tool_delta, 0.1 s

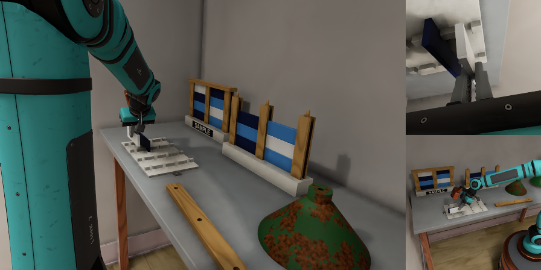R -240 301 947, -29 82 50, -87 0 -50, 8. Base. Camera 371, 1 30 95, 100 -5 0

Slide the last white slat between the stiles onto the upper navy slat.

R494470447500500500492 B500500500
